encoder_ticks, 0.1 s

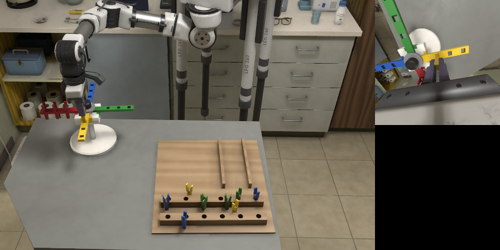R joints 69 101 -84 90 -78 97 -97, 742 -208 204, -1 0 -100, 86 50 -1, 8. Torso joints 676. Base. Camera 1532 569 1030, -69 -34 -64, -44 90 0
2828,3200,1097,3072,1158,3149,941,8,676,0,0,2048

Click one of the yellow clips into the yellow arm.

2830,3187,1085,3081,1145,3136,944,5,676,0,0,2048
